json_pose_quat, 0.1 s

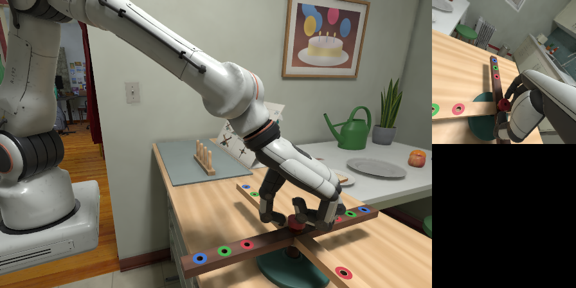R 556 -395 85, -1 -1 -100, 81 -58 -1, 23, tips 24 35 155, 24 98 157, 8 62 106, -14 57 94, -30 55 85. Base. Camera 247 -666 367, 42 86 -28, 90 -43 1
{"arm": {"position": [0.556, -0.395, 0.085], "rotation": [0.000, 0.889, 0.458, -0.008], "gripper": 0.023, "thumb": [0.024, 0.035, 0.155], "index": [0.024, 0.098, 0.157], "middle": [0.008, 0.062, 0.106], "ring": [-0.014, 0.057, 0.094], "little": [-0.030, 0.055, 0.085]}, "base": [0.000, 0.000, 0.000]}

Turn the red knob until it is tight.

{"arm": {"position": [0.556, -0.394, 0.086], "rotation": [-0.001, 0.850, 0.526, -0.004], "index": [0.023, 0.098, 0.157], "middle": [0.008, 0.062, 0.105], "ring": [-0.014, 0.057, 0.093]}}
